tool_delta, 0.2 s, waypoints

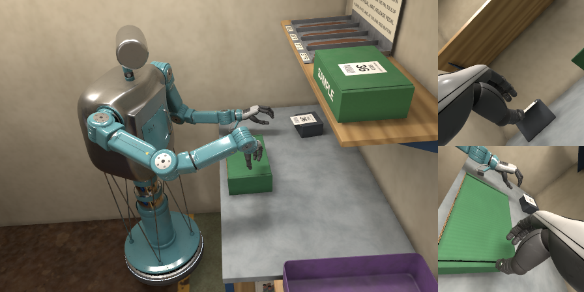R 64 896 1084, 1 100 3, 48 -3 88, 43, tips 15 18 124, 21 76 125, 4 76 126. L 173 943 1466, 86 51 -5, -51 86 7, 28, tips 15 -24 124, 21 -68 125, 4 -68 125. Base. Camera 1901, -5 60 80, 100 8 0

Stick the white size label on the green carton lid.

R482505498501500494501t500500500i500501500 L490495540507493494496t500499500i500501500m500501500 B500500500
